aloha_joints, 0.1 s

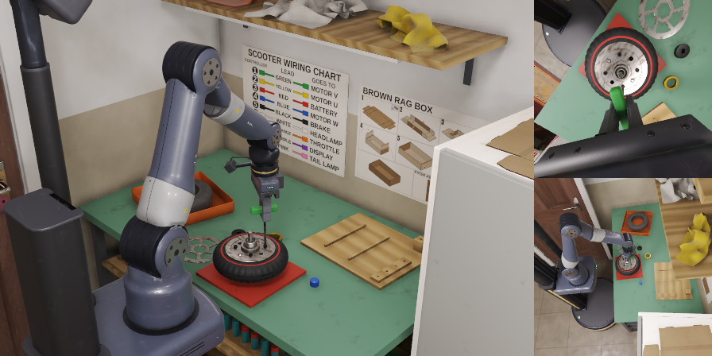R joints -11 29 99 0 52 -138, 450 77 185, 0 0 -100, 51 86 0, 15. Torso joints 552. Base. Camera -595 -1011 1060, 62 64 -45, 72 -70 -1
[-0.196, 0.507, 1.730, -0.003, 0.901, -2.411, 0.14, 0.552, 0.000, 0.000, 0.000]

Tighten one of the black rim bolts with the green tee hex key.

[-0.197, 0.508, 1.741, -0.008, 0.882, -2.340, 0.00, 0.552, 0.000, 0.000, 0.000]
